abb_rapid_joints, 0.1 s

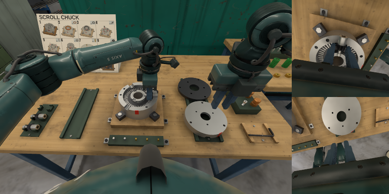R joints 102 56 -89 125 -78 96 -110, 358 -206 1040, 0 0 -100, -2 -100 0, 20. L joints 81 12 -81 82 -100 95 -20, 479 -1 953, 1 0 -100, -100 0 -1, 27. Torso joints 404. Base. Head 2 47. Camera 109 2 1331, 68 2 -73, 3 -100 0
T_ROB_R: MoveAbsJ [101.5,56.5,-88.7,124.9,-78.3,95.6,-109.8], vmax, fine, tool0;
T_ROB_R: g_MoveTo 20.4;
T_ROB_L: MoveAbsJ [81.2,11.5,-81.3,82.3,-100.1,95.5,-20.4], vmax, fine, tool0;
T_ROB_L: g_MoveTo 27.3;
Set_torso [403.6];
Set_base [0.0,0.0,0.0];
Set_head [1.6,47.0];

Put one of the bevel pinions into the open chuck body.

T_ROB_L: MoveAbsJ [81.3,11.5,-81.3,82.3,-100.1,95.5,-20.4], vmax, fine, tool0;
T_ROB_L: g_MoveTo 38.8;
